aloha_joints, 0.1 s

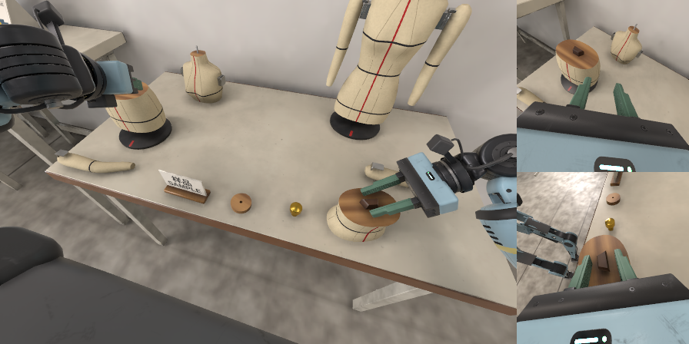R joints 77 33 -32 90 -78 96 -68, 509 -143 96, -27 76 -59, 94 34 0, 42. L joints 142 79 -101 131 -138 80 79, 546 416 246, 76 33 -56, 39 -92 -1, 42. Torso joints 285. Base. Head 17 51. Camera 223 22 479, 60 18 -78, 29 -96 0
[2.481, 1.370, -1.755, 2.286, -2.406, 1.388, 1.379, 0.38, 1.346, 0.575, -0.551, 1.573, -1.369, 1.678, -1.184, 0.38, 0.285, 0.000, 0.000, 0.000, 0.291, 0.897]

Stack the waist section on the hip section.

[2.481, 1.370, -1.755, 2.286, -2.406, 1.388, 1.379, 0.38, 1.347, 0.575, -0.551, 1.573, -1.369, 1.678, -1.183, 0.02, 0.285, 0.000, 0.000, 0.000, 0.291, 0.897]
